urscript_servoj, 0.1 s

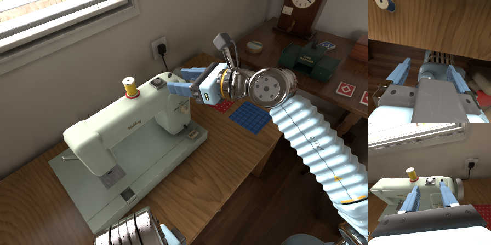R joints -73 44 -100 62 -122 -47 -30, 647 -88 309, 93 19 -32, 20 -98 0, 51. L joints -23 8 -1 74 -19 105 19, 424 203 132, 0 0 -100, 0 -100 0, 94. Torso joints 237. Camera 345 177 632, 48 -42 -77, -71 -70 -6
servoj([-1.2799, 0.7657, -1.7372, 1.0893, -2.1241, -0.8276, -0.5169]) # right
rq_move(118) # right
servoj([-0.4014, 0.1392, -0.0095, 1.2992, -0.3316, 1.8285, 0.3273]) # left
rq_move(0) # left
set_torso([0.237])

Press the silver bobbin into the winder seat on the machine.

servoj([-1.4043, 0.7422, -1.8103, 1.1937, -2.1554, -0.8203, -0.5470]) # right
rq_move(9) # right
servoj([-0.4014, 0.1393, -0.0095, 1.2997, -0.3322, 1.8270, 0.3272]) # left
